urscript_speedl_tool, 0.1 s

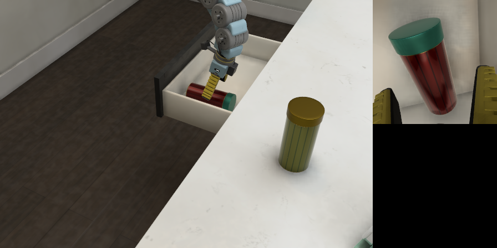R 90 881 1163, -20 97 10, -48 -1 -88, 92. Base. Camera 1677, 0 67 74, 100 0 0

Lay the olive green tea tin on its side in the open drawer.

speedl(in_tool([-0.025, 0.031, -0.204, 0.03, 0.47, 0.06]), a=5)
rq_move(0)
set_base([0.000, 0.000, 0.00])
